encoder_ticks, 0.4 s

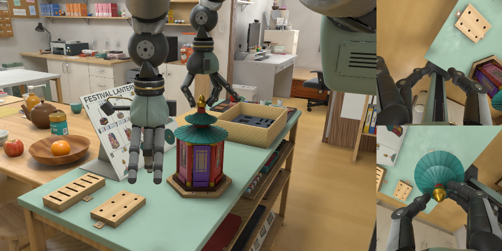R joints 127 4 -127 112 -46 23 -23, 444 -5 1076, 0 -1 -100, -80 -61 1, 35, tips 0 -27 145, 23 25 147, 0 25 147, -23 103 129. L joints 117 57 -128 126 -70 2 -88, 419 300 1021, 0 1 -100, 47 -88 -1, 33, tips 0 26 144, 23 -103 129, 0 -24 147, -23 -103 129. Torso joints 841. Base. Camera 78 792 1310, 43 -84 -33, -89 -46 1
3491,2093,603,3319,1519,2309,1787,35,0,-27,145,23,25,147,0,25,147,-23,103,129,3374,2702,588,3478,1253,2072,1045,33,0,26,144,23,-103,129,0,-24,147,-23,-103,129,841,0,0,2048

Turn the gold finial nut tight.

3526,2083,561,3340,1582,2316,1226,34,0,-27,145,23,25,147,0,26,147,-23,103,129,3374,2701,588,3478,1253,2072,1045,33,0,26,145,23,-103,129,0,-25,146,-23,-102,129,841,0,0,2048
